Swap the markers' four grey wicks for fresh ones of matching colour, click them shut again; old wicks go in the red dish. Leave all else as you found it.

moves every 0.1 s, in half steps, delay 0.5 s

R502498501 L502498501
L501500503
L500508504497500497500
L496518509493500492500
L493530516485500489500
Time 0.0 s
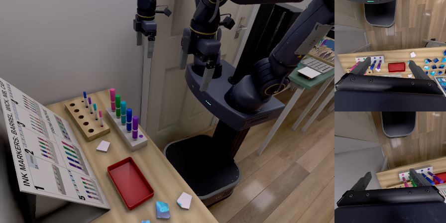C540 R486597456500600500545500411110e534509512 L527580382500600500545500410110e604510389

L490540522480498487500e452506494
L486550527473500486500e439512490
L481558529471502487500e426516493
L477562538468504492500e418522496
L473564545466506498500e411528498
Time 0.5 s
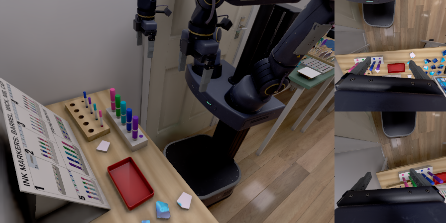C540 R486596456500600500545500411110e534509512 L526582383503600498545496411110e601510389

L469566554467510505500e405536501
L466570566471512511500e402544504
L462570580476514520500e400552508
L463568593485516528500e406558510
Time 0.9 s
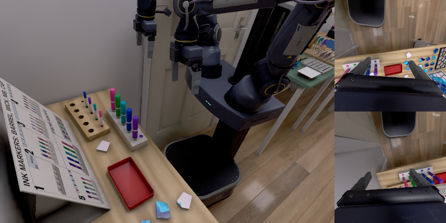C540 R486596456500600500545500411110e534509512 L522593388513597479543475413110e588512388

L466564605494518532500e411564513
L474560613504516535500e417568513
L481550616515512535500e427568516
L488540615522510534500e439566514
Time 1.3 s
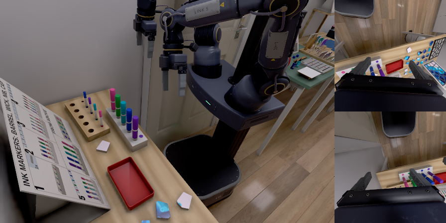C540 R486596456500600500545500411110e534509512 L515608400510589455538455419110e568520388

L496532612526508531500e447566516
L503524602528506526500e456560515
L507514587527504519500e466550511
L508508569524502515500e474540508
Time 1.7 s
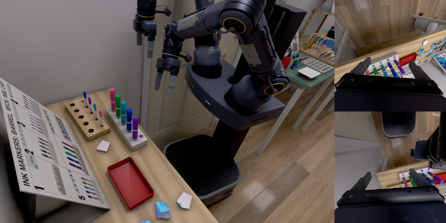C540 R486596456500600500545500411110e534509512 L508622422484585450538459417110e548533391

L507504549519502511500e483530503
L505502528512502508500e490518502
L503500512505500502500
hold
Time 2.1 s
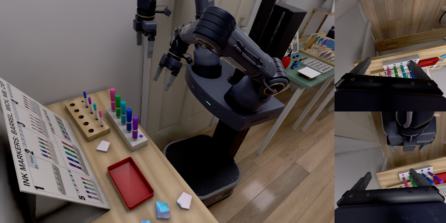C540 R486596456500600500545500411110e534510512 L506629446462586467540483410110e536547395

hold
hold
hold
hold
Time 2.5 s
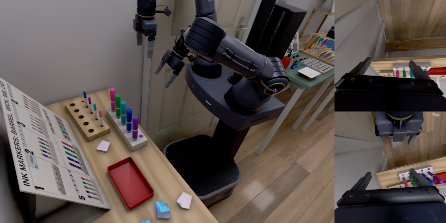C540 R486596456500600500545500411110e534509512 L507631458454587480540500408110e532554397

L505498498
hold
L503498499
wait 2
B502501503
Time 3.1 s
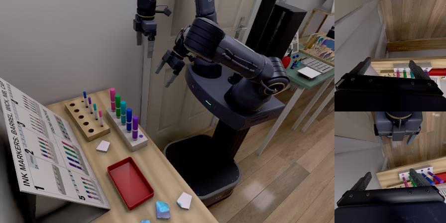C540 R486596456500600500545500411110e534509512 L507631459454587480540500408110e532554397

B511505515
B523511533
B534517548
B538519554
B538519554
B530515543
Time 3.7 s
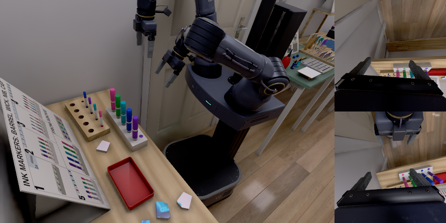C540 R486596456500600500545500411110e533509511 L507631458454587480540500408110e532554396

B518509527
hold
hold
hold
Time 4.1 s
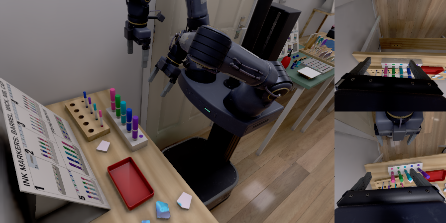C540 R480597430500600500556500417110e520509491 L500631435457587474552500414110e533554376

hold
hold
hold
hold
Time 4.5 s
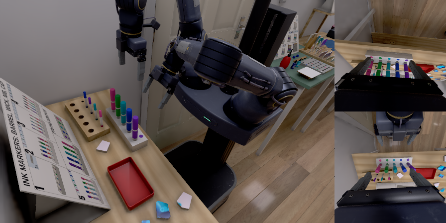C540 R479596412500600500563500422110e513509478 L499631419460587471559500419110e536554364

R482516505509502491460 L479502504494500508460
R457534509516502479460 L451506507488500517460
R436552515523504469460 L426510513482500525460
R430562519528504462500 L413510518477500531500
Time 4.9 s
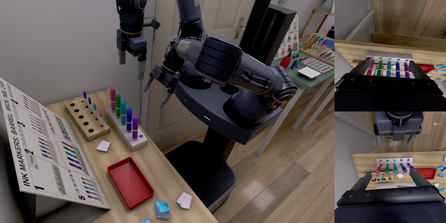C540 R478597412500600500563500422110e513509477 L498631419460587471559500419110e536554364

R437566518531504461500 L415508523476500533500e465526574
R451562516527504464460 L428506525481500529460
R471554511521504472460 L446504522485502524460
R489540506514502482460 L462500516488502517460
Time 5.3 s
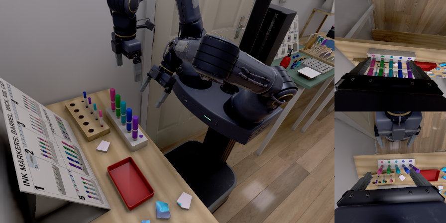C540 R474600413508600506562500422110e508511471 L493631420455583467559500419110e534554368

R499522502509500491500 L483498510493500510471
hold
hold
L503498499
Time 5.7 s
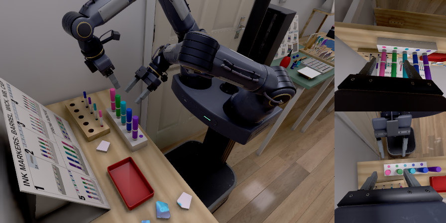C540 R460614417536590526560499420068e490528451 L475634424439565455559500419072e526559383

hold
hold
hold
hold
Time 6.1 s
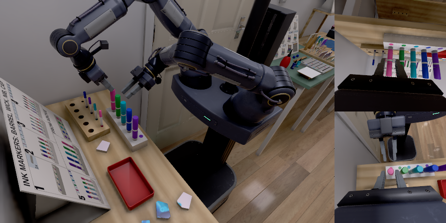C540 R458620418544584532559500419028e484535446 L469634426434557451559500419029e525561390

R504498500
R505496498
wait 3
R506524501500502500500 L484516486500502500500
R507550499 L466530474
R504562500502502501500 L461534469500502500500
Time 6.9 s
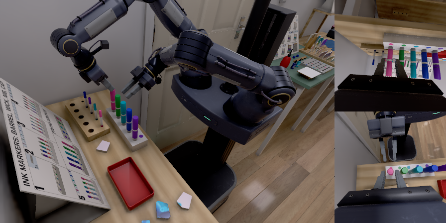C540 R458620418544584532559500419028e485535446 L469634426434557452559500419029e525561389

R504560500 L466530474
R504548502 L469528475
R503532499 L472524479e495526487
R503516499 L484514486
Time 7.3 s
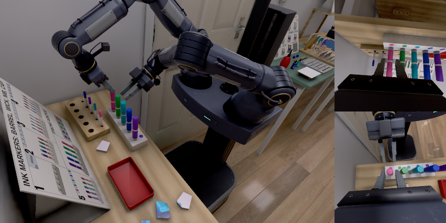C540 R459623418544584532558500419028e484536446 L467637424434557452558500419029e525562389

hold
hold
R502498501500500500472 L504498500500500500472
hold
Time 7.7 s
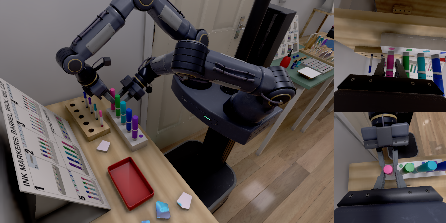C540 R459635418544584532558501418028e481541443 L459644418433557453558500418029e523566386

hold
hold
hold
hold
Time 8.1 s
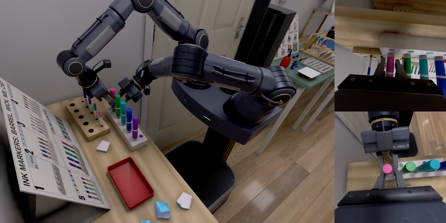C540 R459637417544584532558501418028e481542442 L457645417433557453558500418029e523569385

hold
hold
R504486500
R504476500
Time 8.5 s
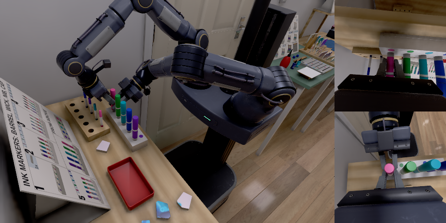C540 R458637418544584532558500418019e480542442 L457645417433557453558500418020e523569385

R505470498
R503464497
R503450499
R499430502499500502500 L503498499502500501515
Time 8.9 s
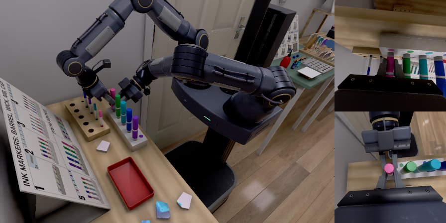C540 R458637418544584532558500418019e480542442 L457645417433557453558500418019e523569385

R481422513494500508500 L502498501502500501509
R460424526489500515500
R437438542483500523500
R423454549480500530500
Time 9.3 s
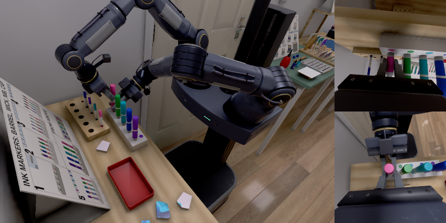C540 R459630417544584532558500418019e482540443 L457645417433557453558500418019e523569385

R432466544481500529500
R449474532486500522500 L503494499
R472484518492500512500 L503472499
R493492506498500505500 L503448499
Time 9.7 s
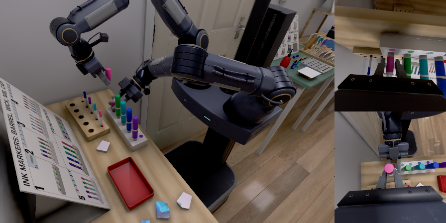C540 R452614421537589526558500418019e486532450 L457645418433558453558500418028e523569385

R503498499 L503438499
L502442501
L500464500
hold
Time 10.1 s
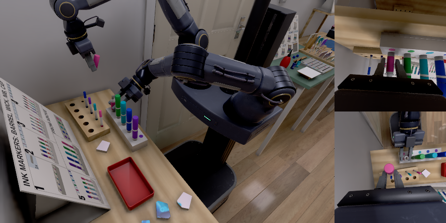C540 R439608430521597514558500418019e488525461 L457644418433558453558500418028e523568385

L503498499
hold
hold
hold
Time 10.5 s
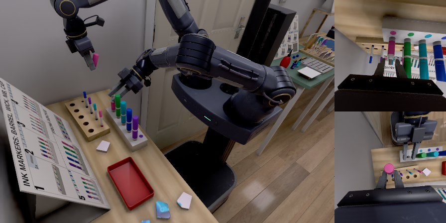C540 R438607430519597514558500418019e489524462 L457632418433558453558501418028e526561383

L503498499499500502472
hold
hold
hold
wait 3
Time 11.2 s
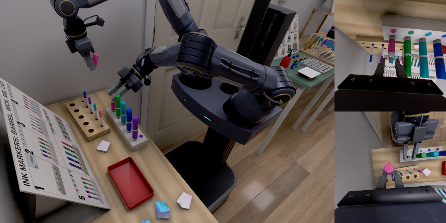C540 R438607430520597514558500418019e489524462 L457632417433557453558500418028e526560383

hold
hold
hold
L502476501
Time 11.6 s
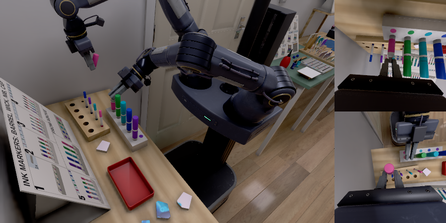C540 R438607430520597514558500418019e489524462 L457632417433557453558500418009e526560383

L502438501e513472490
L504406502e522456486
L504388500500500500500e530444487
L497402477495506491500e533450475
L488438438487516479500e535466452
L490480404483524464500e535484430
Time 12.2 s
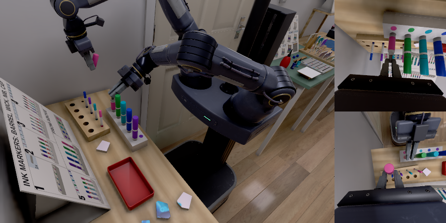C540 R438607430520597514558500418019e489524462 L457628417433557453558500418008e527559383

L505520391484526453500e532500422
L520542386484528447500e532510424
L531552391486530443500e528516433
L539556393487530441500e524522441
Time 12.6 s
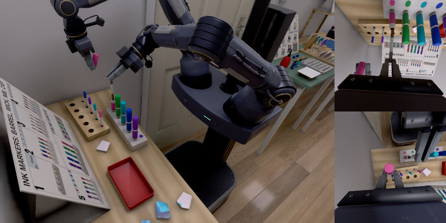C540 R438607430520597514558500418019e489524462 L456607414434559454554495416008e533548380

L545556395487530441500e518526449
L547556396486530443500e512530457
L548554399486530443500e508530468
L548552403486530443500e502530477
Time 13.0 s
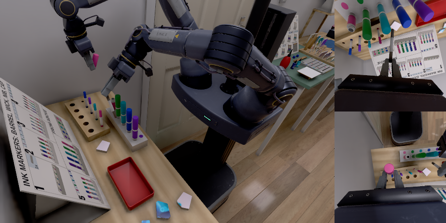C540 R438608430520597514558500418019e489524462 L458612391449575458530470410008e540547364

L550550404488530444500e497532481
L543540418488526453500e495528487
L535532437490522463500e495526491
L523518462495514476500
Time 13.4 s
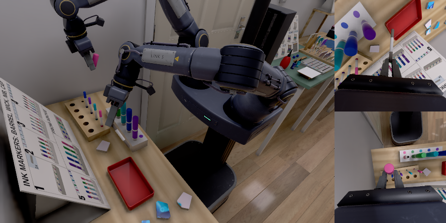C540 R438607430520597514558500418019e489524462 L467625368475588459493456410008e545552352

L512508483
hold
L502498501
hold
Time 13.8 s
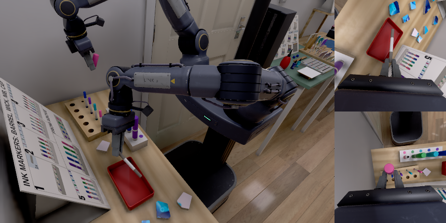C540 R438607430520597514558500418019e489524462 L476635348501589454458458419008e545558348

hold
L503520499498502499500
L502544495
L502552495
L503546497
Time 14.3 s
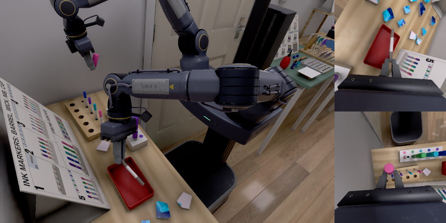C540 R438607430520597514558500418019e489524462 L478637345506588452451461422008e545560347

L502540501
L502536501500502500515
L502522501499502502514e495520496
hold
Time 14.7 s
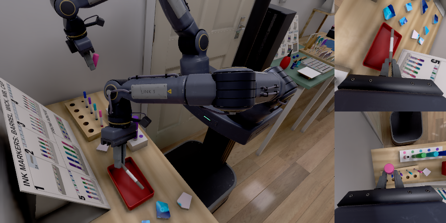C540 R438607430520597514558500418019e489524462 L479643344506587452450460423008e544562347

hold
hold
hold
hold
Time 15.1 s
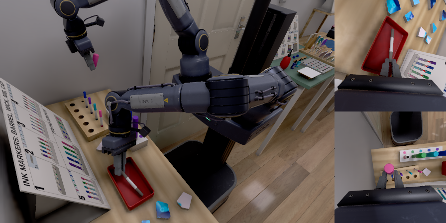C540 R438607430520597514558500418019e489524462 L478652344505587451450460423008e542567347

L503498499
L502494501502498501500
L498468514503496503500
L492440532505492509500
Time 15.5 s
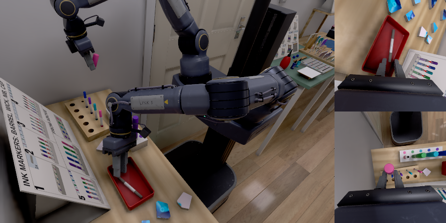C540 R438607430520597514558500418019e489524462 L479652344505587451450460423022e542568346

L479426563510478522500
L462424586518466534500e498470519
L451428601521460540500e492478523
L449438604523460541500e488482527
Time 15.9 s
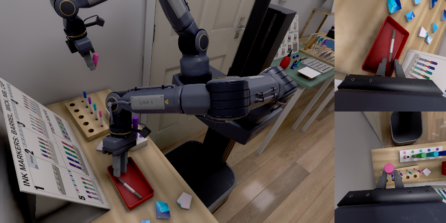C540 R438607430520597514558500418019e489524462 L479651344505588452451460422022e542568346

L444446611528460541500e483484532
L442454610530460540500e479494532
L445468609533458534500e474504534
L450484596534460526500e473514532
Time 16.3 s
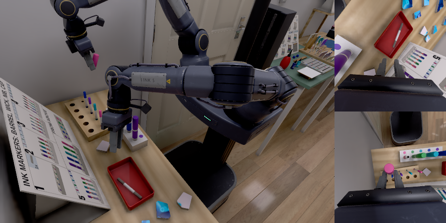C540 R438607430520597514558500418019e489524462 L472636359496592461474461412022e543560349

L465506570529468518500
L482522540520480509500
L495518515512492503500
hold
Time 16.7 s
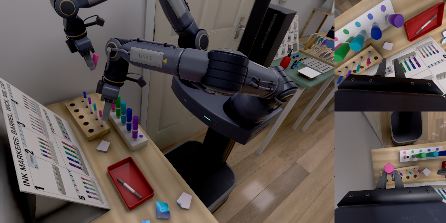C540 R438607430520597514558500418019e489524462 L459625383478594476513478403022e539557356

hold
hold
hold
L499514497
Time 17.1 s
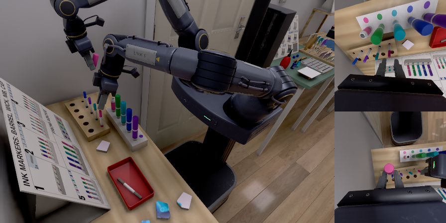C540 R438607430520597514558500418019e489524462 L452627396471595488534498406022e535560361

L497530497
L499534497
L500528500
L502516501
L503504499
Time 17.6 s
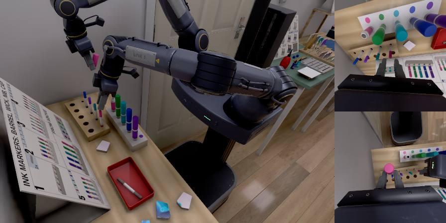C540 R438607430520597514558500418019e489524462 L452627396471595489534500406022e535561361

hold
L503498499499500502478
hold
hold
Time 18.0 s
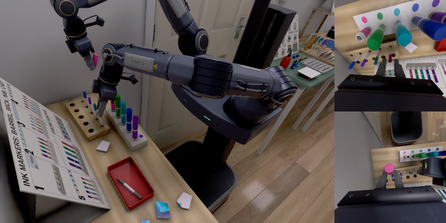C540 R438607430520597514558500418019e489524462 L451634396471595489534500406022e533564361

hold
hold
hold
hold
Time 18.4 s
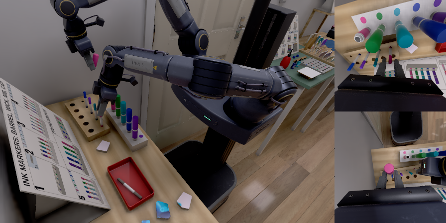C540 R438607430520597514558500418019e489524462 L451635396471595489534499406022e533564361

hold
L503482499
L502454501e504488502
L508430512e506476507
L515422531e505464518
L519422550497500501500e503460528
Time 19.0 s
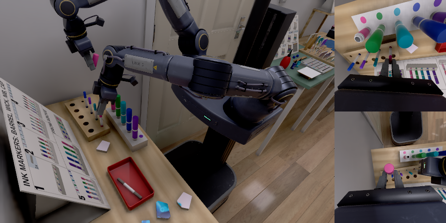C540 R438607430520597514558500418019e489524462 L451635396471595489534500406008e533564361

L523428561e501462533
L526440564499500502500e501468533
L527448567499500502500e500472535
L522468558
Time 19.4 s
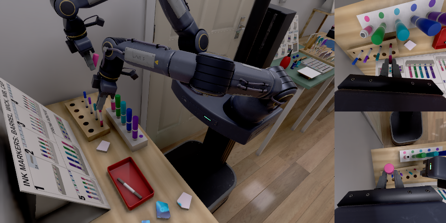C540 R438608430520597514558500418019e489524462 L451626397471595489534500406008e534561361

L515498540502500496500
L508512521
L504508506503500499500
hold
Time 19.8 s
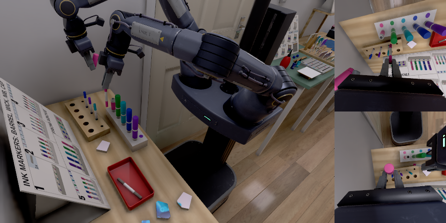C540 R438607430520597514558500418019e489524462 L456611409470594488534499406008e535552368

hold
hold
hold
hold
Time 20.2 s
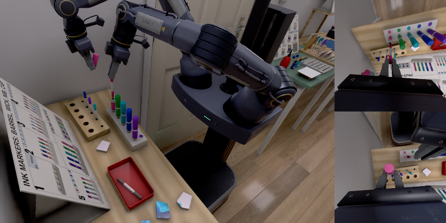C540 R438607430520597514558500418019e489524462 L458609418471595488534499406008e534550373

hold
L503504499
L503510499
L503514499
L503512499
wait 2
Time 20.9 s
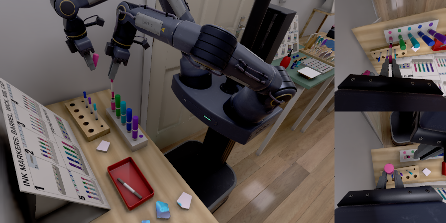C540 R438607430520597514558500418019e489524462 L458609418471595489534499406008e534550372

L504498502
hold
hold
hold
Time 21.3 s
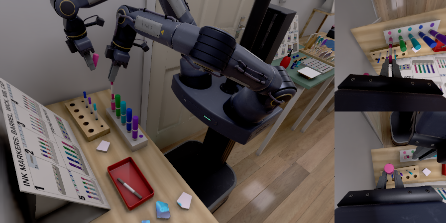C540 R438607430520597514558500418019e489524462 L458612418471595489534499406008e533551372

L503534499
L503568499e486534492
L502580501e484540493
L502572501e486534496
L504556500e490526498
L504538500500500500514e493522497
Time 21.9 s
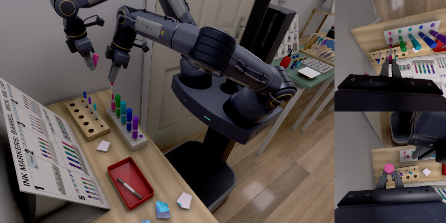C540 R438607430520597514558500418019e489524462 L458612418471595489534499406008e533551372

L503516499500500500513e496510498
hold
hold
hold
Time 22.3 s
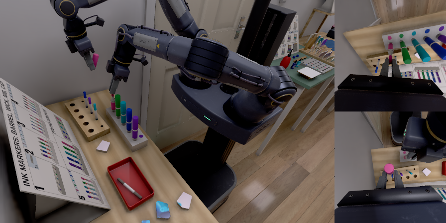C540 R438607430520597514558500418019e489524462 L458629418471595489534499406008e530560371

hold
hold
hold
R508500497501500498500 L505494502499500502500
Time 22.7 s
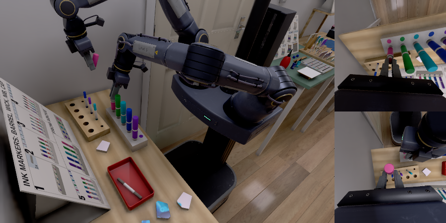C540 R438607430520597514558500418019e489524462 L458633418471595489534499406008e530561371

R529508484507500490500 L519472506496496509500
R554516467515500481500 L538452508489492519500
R574520456520500474500 L560468494481488533500e532440497
R579522456519500471500 L576500477476484544507e530446500
R565524463516500474500 L577522460476482548500e517462510
